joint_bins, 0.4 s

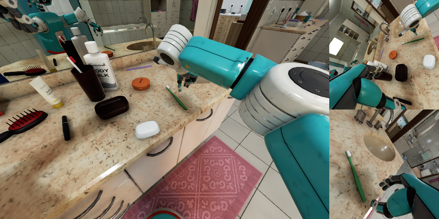R joints 108 3 -87 61 -120 97 -89, 469 -12 934, 2 4 -100, 80 -59 0, 25, tips 10 14 82, 15 49 83, 4 49 82, -6 26 43, -14 26 40. L joints 22 127 35 104 124 -88 32, 261 218 1122, 0 0 -100, -100 0 0, 63, tips 10 8 81, 14 -69 82, 3 -70 83, -8 -70 80, -19 -69 68. Torso joints 253. Camera 138 12 1146, 70 9 -70, 13 -99 0

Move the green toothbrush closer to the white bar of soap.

109 106 117 81 119 128 165 106 128 128 128 128 128 128 128 128 128 128 128 128 128 128 128 128 128 128 128 128 128 128 255 128 128 128 128 128 128 128 128 128 128 128 128 128 128 128 128
